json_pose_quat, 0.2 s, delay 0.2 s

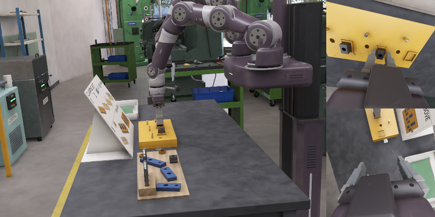R 411 -338 202, 7 48 -87, 100 -3 6, 94. L 439 -82 65, 0 0 -100, 4 -100 0, 30. Base. Camera 445 1486 506, -2 -97 -24, -100 3 -6
{"right": {"position": [0.411, -0.338, 0.202], "rotation": [0.151, -0.691, -0.678, -0.201], "gripper": 0.094}, "left": {"position": [0.439, -0.082, 0.065], "rotation": [0.001, -1.000, -0.020, 0.002], "gripper": 0.030}, "base": [0.000, 0.000, 0.000]}

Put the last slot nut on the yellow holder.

{"left": {"position": [0.435, -0.038, 0.092], "rotation": [0.002, -1.000, -0.020, 0.003]}}
